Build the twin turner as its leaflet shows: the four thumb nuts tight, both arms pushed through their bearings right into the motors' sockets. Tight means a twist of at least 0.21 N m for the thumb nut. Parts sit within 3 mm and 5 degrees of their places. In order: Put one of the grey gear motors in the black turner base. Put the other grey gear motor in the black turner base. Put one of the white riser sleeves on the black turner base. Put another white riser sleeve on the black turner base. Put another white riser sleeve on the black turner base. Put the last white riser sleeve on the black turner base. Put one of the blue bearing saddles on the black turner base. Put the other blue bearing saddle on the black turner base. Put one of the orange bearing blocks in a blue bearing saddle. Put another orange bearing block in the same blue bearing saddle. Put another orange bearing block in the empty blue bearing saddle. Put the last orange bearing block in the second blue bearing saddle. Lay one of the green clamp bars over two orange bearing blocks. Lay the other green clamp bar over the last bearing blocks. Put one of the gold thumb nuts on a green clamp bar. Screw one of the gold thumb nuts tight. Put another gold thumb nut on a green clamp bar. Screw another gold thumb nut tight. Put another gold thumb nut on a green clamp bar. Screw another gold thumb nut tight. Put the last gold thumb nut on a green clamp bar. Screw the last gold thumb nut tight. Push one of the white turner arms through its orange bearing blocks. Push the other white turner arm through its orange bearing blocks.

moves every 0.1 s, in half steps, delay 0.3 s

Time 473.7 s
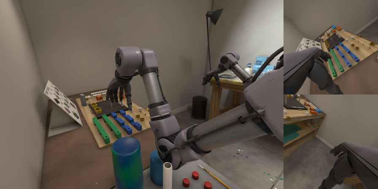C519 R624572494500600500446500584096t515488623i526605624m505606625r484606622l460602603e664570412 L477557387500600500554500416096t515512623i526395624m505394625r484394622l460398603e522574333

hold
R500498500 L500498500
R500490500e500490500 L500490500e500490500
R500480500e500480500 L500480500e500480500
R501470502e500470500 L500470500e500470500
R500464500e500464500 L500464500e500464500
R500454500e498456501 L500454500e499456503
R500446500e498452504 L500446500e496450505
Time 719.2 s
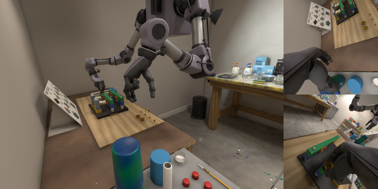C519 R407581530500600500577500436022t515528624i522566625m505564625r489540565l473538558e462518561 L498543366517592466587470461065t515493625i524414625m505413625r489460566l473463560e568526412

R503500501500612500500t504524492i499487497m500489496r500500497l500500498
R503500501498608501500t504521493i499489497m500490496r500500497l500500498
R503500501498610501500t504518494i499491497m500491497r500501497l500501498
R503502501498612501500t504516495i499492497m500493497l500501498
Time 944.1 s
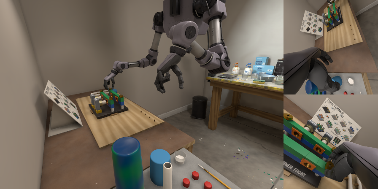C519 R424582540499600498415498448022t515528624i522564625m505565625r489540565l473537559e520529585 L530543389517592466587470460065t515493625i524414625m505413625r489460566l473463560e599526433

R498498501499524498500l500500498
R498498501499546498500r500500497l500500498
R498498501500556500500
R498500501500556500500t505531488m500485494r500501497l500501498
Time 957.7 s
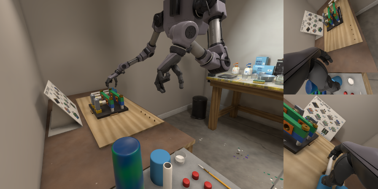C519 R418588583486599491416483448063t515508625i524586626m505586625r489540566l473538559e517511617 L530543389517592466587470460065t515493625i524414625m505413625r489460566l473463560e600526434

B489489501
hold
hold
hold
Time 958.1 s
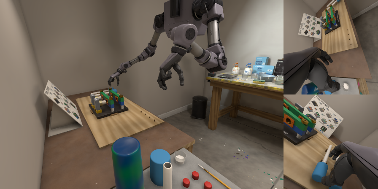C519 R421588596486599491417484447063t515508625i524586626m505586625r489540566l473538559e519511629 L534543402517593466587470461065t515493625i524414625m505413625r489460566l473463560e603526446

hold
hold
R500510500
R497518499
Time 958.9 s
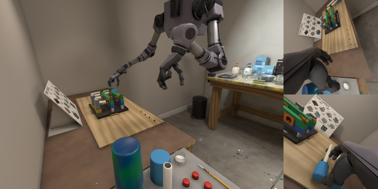C519 R421591595486599491417483447063t515508625i524586626m505586625r489540566l473538559e519512628 L534543402517592466587470461065t515493625i524414625m505413625r489460566l473463560e603526447

hold
hold
hold
R496518498
R492536496t500502500i500499500m500498500
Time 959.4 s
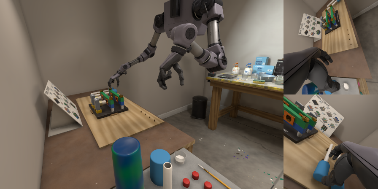C519 R421592595486599491417483447063t515508625i524586626m505586625r489540566l473538559e519513627 L534543402517592466587470461065t515493625i524414625m505413625r489460566l473463560e603526447

R492542491502498499500t500505500i500496500m500495500
R495538493t500509500i499492500m500491500
R498530497t500511500i499490500m500493500
R499522498t500504500i500495500m500495500
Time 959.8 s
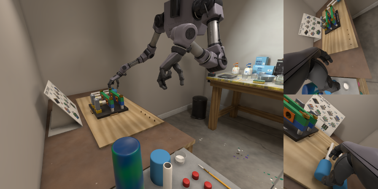C519 R420597594486599491417484447061t515509625i524585626m505585625r489540566l473538559e517515624 L534543402517592466587470461065t515493625i524414625m505413625r489460566l473463560e603526447

R498512501t500506499i500499499m500497499
Rt502519497i499493499m500491498r500500498l500500498
Rt503532493i499487498m500486496r500500497
R502502499t503534492i499485498m500484496l500500497
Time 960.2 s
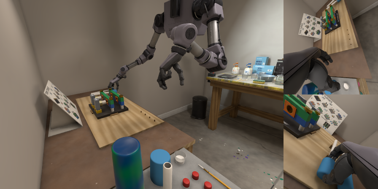C519 R419602594487599492417484446052t515512625i523579626m505579626r489540566l473538559e515517618 L534543402517592466587470461065t515493625i524414625m505413625r489460566l473463560e603526447

Rt503534491i499483497m500482495r500500497
Rr500500497l500500498
R502498499l500500498
R507474500r500500497l500500498
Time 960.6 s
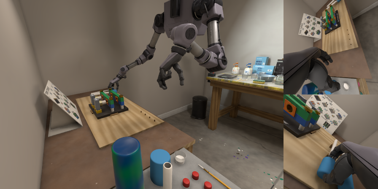C519 R419602594487599492417484446049t515514624i523579625m505579625r489540563l473538557e515517618 L534543402517592466587470461065t515493625i524414625m505413625r489460566l473463560e603526447

R520452501
R554456501r500501497l500501498
R589478499
R607492500499502498500
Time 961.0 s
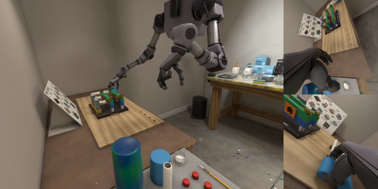C519 R420601594487599492417484446049t515515624i523579625m505579625r489540560l473538554e516517620 L534543402517592466587470461065t515493625i524414625m505413625r489460566l473463560e603526447

R611492499t503533492r500501499l500501498
R608494491499500498500
R607494480
R603494466t503532492i499484497m500483495r500501499l500501500
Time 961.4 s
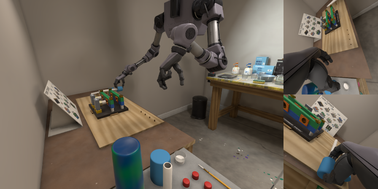C519 R435594594487599493417485447049t515515624i523579625m505579625r488541557l473539553e530512632 L534543402517593466587470461065t515493625i524414625m505413625r489460566l473463560e603526447

R596492453501500497500
R587492440
R582492432
R574492425t503531493m500484496
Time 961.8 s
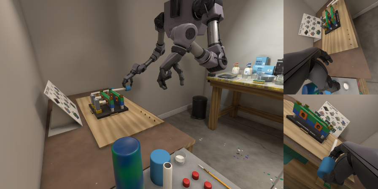C519 R460593589488599493416486447049t515515624i523579625m505579625r488543556l472540551e547509637 L534543402517593466587470461065t515493625i524414625m505413625r489460566l473463560e603526447

R567490420501500497500
R553490425
R540492438
R530496455
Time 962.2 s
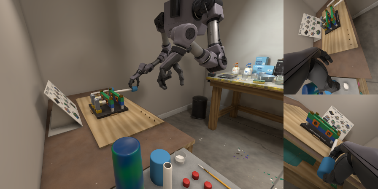C519 R477591574489599494416487447049t515515624i523579625m505579625r488543556l472540551e565513628 L534543402517592466587470461065t515493625i524414625m505413625r489460566l473463560e603526447

R518498470
R507498485
hold
hold
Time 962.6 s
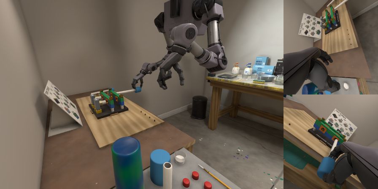C519 R485590562490599494416488447049t515514624i523579625m505578625r488543556l472540551e578518613 L534543402517592466587470461065t515493625i524414625m505413625r489460566l473463560e603526447

hold
hold
hold
hold
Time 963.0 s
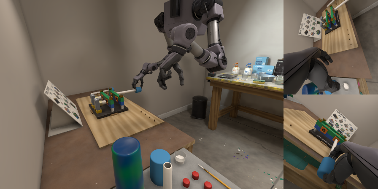C519 R485589561490599494416488447049t515514624i523579625m505578625r488543556l472540551e579519610 L534543402517592466587470461065t515493625i524414625m505413625r489460566l473463560e603526447

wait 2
R495504496
R487508492
R486508490
R488504494
R491502494
R487500492
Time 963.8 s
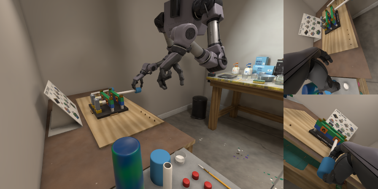C519 R484590560490599494416488447049t515514624i523579625m505578625r488543556l472540551e578520609 L534543402517592466587470461065t515493625i524414625m505413625r489460566l473463560e603526447

R487500492
R488500494
hold
hold
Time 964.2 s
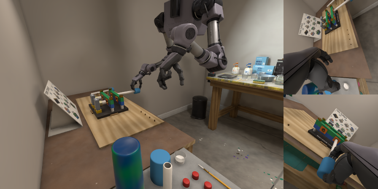C519 R482591559490599494416488447049t515514624i523579625m505578625r488543556l472540551e576521608 L534543402517592466587470461065t515493625i524414625m505413625r489460566l473463560e603526447

hold
hold
hold
R477496484502500499500
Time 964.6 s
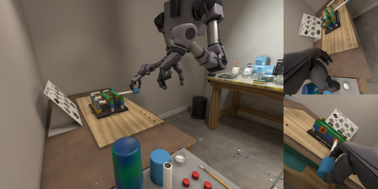C519 R480591558490599494416488447049t515514624i523579625m505578625r488543556l472540551e575522607 L534543402517592466587470461065t515493625i524414625m505413625r489460566l473463560e603526447

R454494471502500496500
R441490463
R446492467503500498500
R457494473503500498500
R469496480
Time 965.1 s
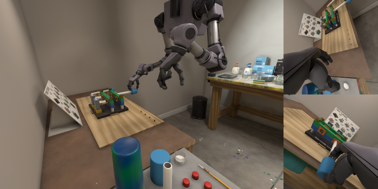C519 R474590554492600494416490447049t515514624i523578625m505578625r488543556l472540551e570525604 L534543402517592466587470461065t515493625i524414625m505413625r489460566l473463560e603526447

R480498489
R486498490
R487500492
R487500492
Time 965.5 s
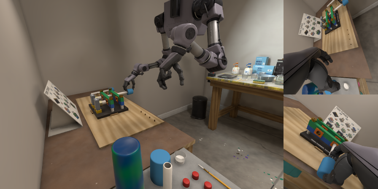C519 R466589549493600496416492447049t515514624i523578625m505578625r488543556l472540551e562529598 L534543402517592466587470461065t515493625i524414625m505413625r489460566l473463560e603526447

Rt504532492i499485498
hold
hold
hold
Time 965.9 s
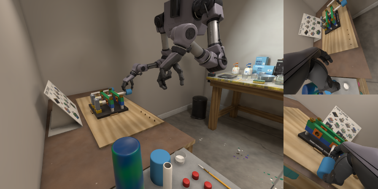C519 R463589547493600496416492447049t515514624i523578625m505578625r488543556l472540551e559530596 L534543402517592466587470461065t515493625i524414625m505413625r489460566l473463560e603526447

hold
R482500488
R464500476
R460498474
R466500479
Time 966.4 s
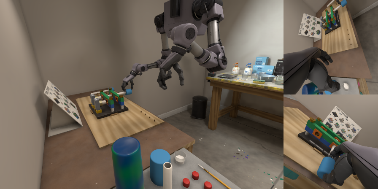C519 R463589547493600496416492447049t515514624i523579625m505579625r488543556l472540551e559530596 L534543402517592466587470461065t515493625i524414625m505413625r489460566l473463560e603526447

R473500482
R474498484
R482500488
R484500491
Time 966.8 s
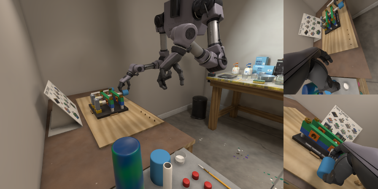C519 R456589543493600496416492447049t515514624i523579625m505579625r488543556l472540551e552532591 L534543402517592466587470461065t515493625i524414625m505413625r489460566l473463560e603526447

R488500494
R491500494
R495500496
R496500498500500500500
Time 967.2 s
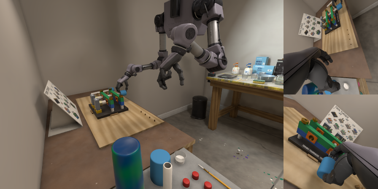C519 R451589540493600496416492447049t515514624i523579625m505579625r488543556l472540551e548533588 L534543402517592466587470461065t515493625i524414625m505413625r489460566l473463560e603526447

hold
hold
R503500501
R504500502t502524495i499489498m500488497
R504500502t501508499i500496499m500496499
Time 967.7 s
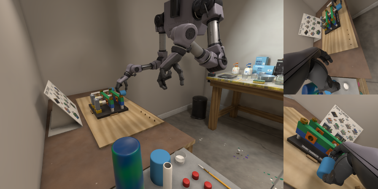C519 R450589539493600496416492447049t515514624i523578625m505578625r488543556l472540551e547533587 L534543402517592466587470461065t515493625i524414625m505413625r489460566l473463560e603526447

R504498502t500499500i500500501m500500501
Ri500501500m500501500
Rt500499500
Ri500501500m500501500
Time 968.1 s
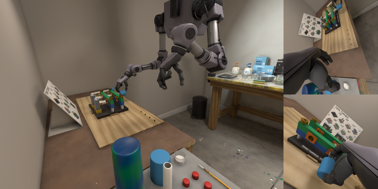C519 R451589540493600496416492447050t515513624i523578625m505578625r488543556l472540551e547533587 L534543402517592466587470461065t515493625i524414625m505413625r489460566l473463560e603526447

Rt500498500i500503500m500503500
Rt500495500i501505500m500506500r500499503l500499502
Rt500497500i500504500r500498506l500499504
R498482501t500499500i500501500m500502500r500497507l500499504
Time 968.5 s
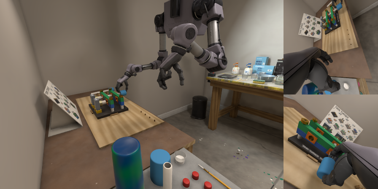C519 R451589540493600496416492447054t515511624i524580626m505580626r488543556l472540551e548533588 L534543402517592466587470461065t515493625i524414625m505413625r489460566l473463560e603526447

R497456502i500501500m500501500r500498506l500499505
R488448521i500501500r500499504
R472464548r500500503l500499503
R456484574498500501500l500499502
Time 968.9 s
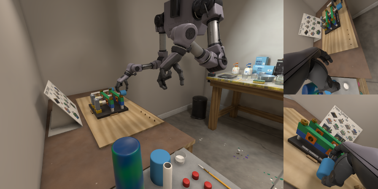C519 R451586540493600496416492447062t515508624i524584626m505585626r489540562l473539555e548533588 L534543402517592466587470461065t515493625i524414625m505413625r489460566l473463560e603526447

R448504584
R451514587497500502500
R450516586498500504500
R449518588
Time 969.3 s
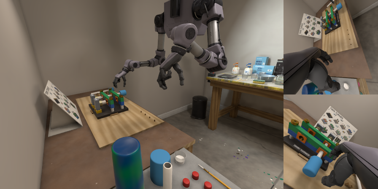C519 R444580551493600495416491447062t515508624i524585626m505586626r489540566l473538559e542531600 L534543402517593466587470461065t515493625i524414625m505413625r489460566l473463560e603526447

R448518587499500503500
R447516589498500504500
R449516588
R449516588499500503500
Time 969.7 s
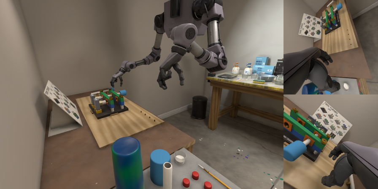C519 R434584569491599494416489447062t515508624i524585626m505586626r489540566l473538559e532523617 L534543402517593466587470461065t515493625i524414625m505413625r489460566l473463560e603526447

R448516587499500503500
R448516587498500504500
R450516586
R456514577
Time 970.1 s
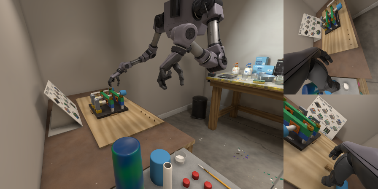C519 R423587588489599493416487447062t515508624i524585626m505586626r489540566l473538559e522515626 L534543402517592466587470461065t515493625i524414625m505413625r489460566l473463560e603526447

R463512562499500503500
R471510546
R479508534
R488504518
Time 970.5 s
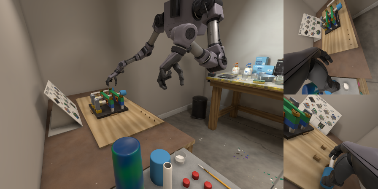C519 R414590603488599492417485447062t515508624i524585626m505586626r489540566l473538559e511509627 L534543402517592466587470461065t515493625i524414625m505413625r489460566l473463560e603526447

hold
R501500502
hold
R500500500
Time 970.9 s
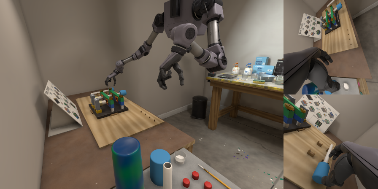C519 R409592611486599491417484447062t515508624i524585626m505586626r489540566l473538559e505507625 L534543402517592466587470461065t515493625i524414625m505413625r489460566l473463560e603526447

hold
hold
R500504500
R499518498
R499536498t500502500i500499500m500498500
